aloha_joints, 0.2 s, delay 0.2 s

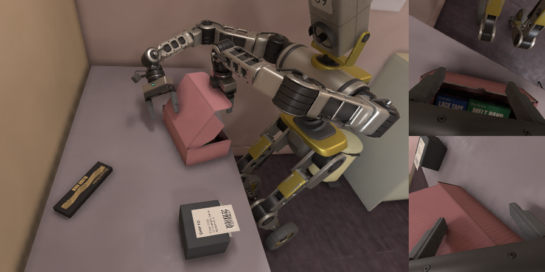R joints 87 53 -95 76 -42 67 -26, 521 -205 99, 3 74 -67, 59 -55 -59, 100. L joints 107 -13 -96 78 119 -83 -95, 310 -155 140, -19 -3 -98, 4 100 -4, 96. Torso joints 312. Base. Camera 775 459 676, -40 -60 -69, -88 46 12
[1.863, -0.219, -1.669, 1.360, 2.079, -1.454, -1.655, 0.88, 1.527, 0.933, -1.662, 1.324, -0.739, 1.161, -0.459, 0.91, 0.312, 0.000, 0.000, 0.000]

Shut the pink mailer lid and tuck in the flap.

[1.851, -0.287, -1.676, 1.241, 2.098, -1.515, -1.694, 0.88, 1.523, 0.934, -1.663, 1.327, -0.740, 1.161, -0.463, 0.91, 0.312, 0.000, 0.000, 0.000]
